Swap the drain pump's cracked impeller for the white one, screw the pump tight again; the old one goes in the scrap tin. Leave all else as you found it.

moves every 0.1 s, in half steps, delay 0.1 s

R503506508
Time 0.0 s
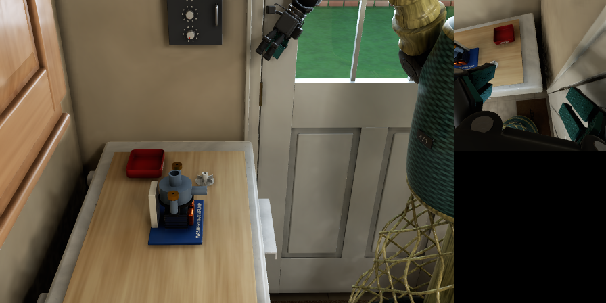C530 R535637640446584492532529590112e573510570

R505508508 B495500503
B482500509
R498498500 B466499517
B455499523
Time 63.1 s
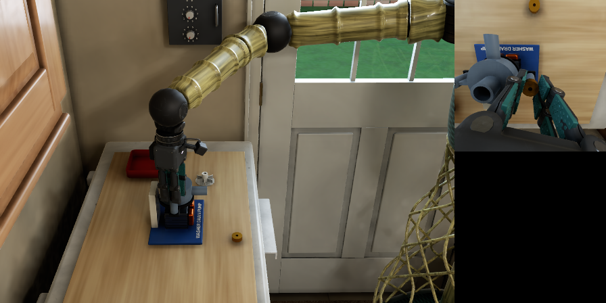C530 R469679509500600500483500401023e531613619

R500502502502398500500e490484444
R500502502502398500500
R500502502500398500500e488482444
R500502502500398500500e490486446
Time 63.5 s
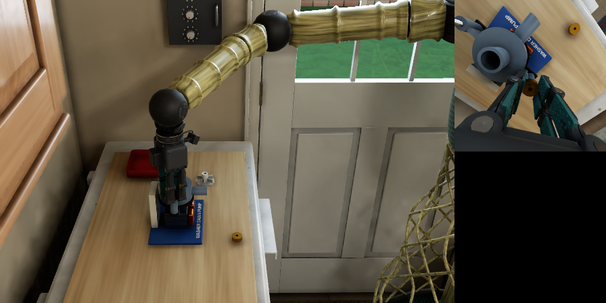C530 R469679509500600500555500417023e531611619

R500502502500396500500e490488446
R500502502500396500500e490484446
R500502502500398500500e490484446
R500502502500398500500e490482446
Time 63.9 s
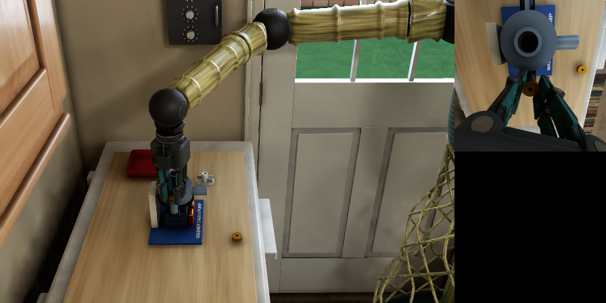C530 R469679509500600500598500478023e531611619

R500502502500398500500e490488444
R500502502500398500500
R500502502500398500500e490482446
R500502502500398500500e490490444
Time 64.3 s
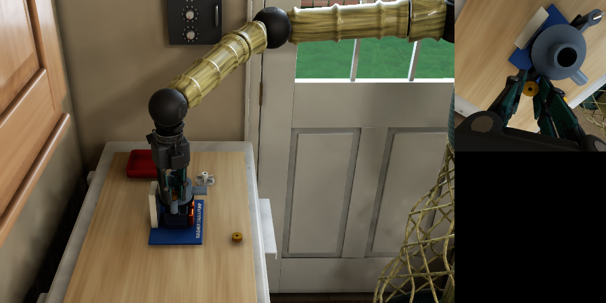C530 R469678509501600500586500551023e531609619

R500502502500398500500
R500502502500398500500e490486444
R500502502500398500500
R500502502500398500500e490488444
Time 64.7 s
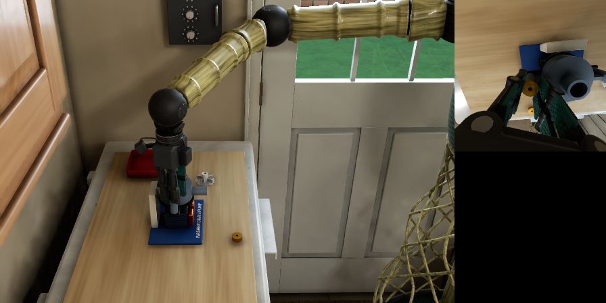C530 R469678509501600500527500596023e531608619

R500502502500398500500
R500502502500424500500e492490448
R500502502500464500500
hold
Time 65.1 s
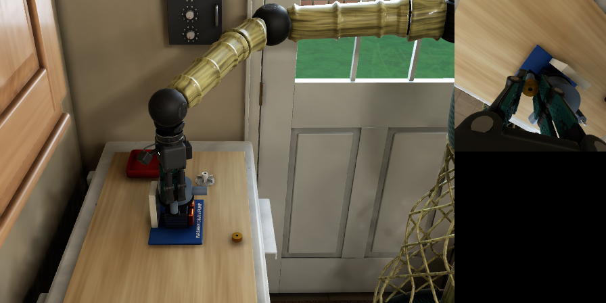C530 R469678509500600500460500592023e531608619

hold
R500502502500514500514
R500502502500530500500
R500502502500560500500e492490448
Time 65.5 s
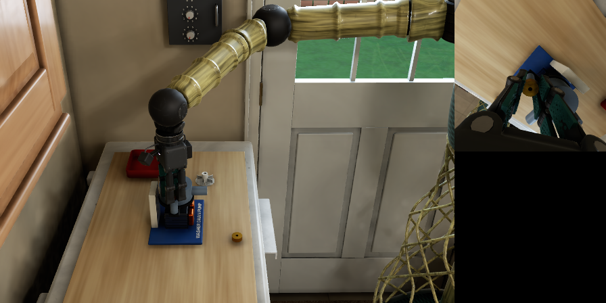C530 R469678509500600500459500591023e531608619

R498502502500588500500
R498506502500600500500e492496446
R498504500500602500500
R500504500498602500500e492496448
